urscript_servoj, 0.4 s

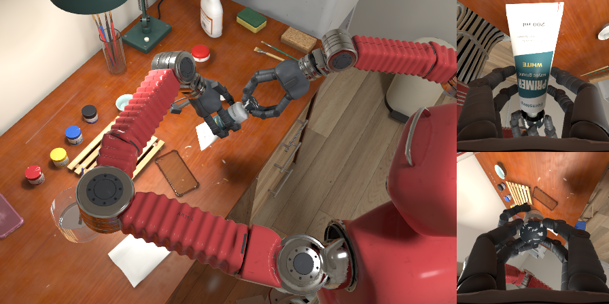R joints 100 13 -80 95 97 -51 -146, 498 198 259, 6 75 -66, -66 -46 -59, 29, tips 19 -22 146, 18 23 146, -18 22 146, -18 -21 146. L joints 117 65 -104 102 126 -74 -152, 501 258 206, -2 -54 -84, 100 -6 1, 53, tips 19 34 146, 18 -35 147, -18 -31 147, -18 31 147. Torso joints 324. Camera -187 454 1122, 53 -16 -83, -22 -97 4
servoj([1.7438, 0.2301, -1.4047, 1.6498, 1.6845, -0.8890, -2.5526]) # right
rq_move(196) # right
set_thumb([0.019, -0.022, 0.146]) # right
set_index([0.018, 0.023, 0.146]) # right
set_middle([-0.018, 0.022, 0.146]) # right
set_ring([-0.018, -0.021, 0.146]) # right
servoj([2.0375, 1.1404, -1.8109, 1.7786, 2.2059, -1.2976, -2.6463]) # left
rq_move(147) # left
set_thumb([0.019, 0.034, 0.146]) # left
set_index([0.018, -0.035, 0.147]) # left
set_middle([-0.018, -0.031, 0.147]) # left
set_ring([-0.018, 0.031, 0.147]) # left
set_torso([0.324])

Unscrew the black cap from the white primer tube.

servoj([1.7462, 0.2432, -1.3996, 1.6632, 1.6879, -0.8935, -2.5496]) # right
rq_move(227) # right
set_thumb([0.018, -0.015, 0.145]) # right
set_index([0.019, 0.015, 0.144]) # right
set_middle([-0.017, 0.015, 0.144]) # right
set_ring([-0.017, -0.014, 0.144]) # right
servoj([2.0396, 1.1407, -1.8101, 1.7793, 2.2058, -1.2991, -2.6450]) # left
rq_move(177) # left
set_thumb([0.019, 0.028, 0.145]) # left
set_index([0.018, -0.027, 0.146]) # left
set_middle([-0.018, -0.024, 0.145]) # left
set_ring([-0.018, 0.024, 0.145]) # left
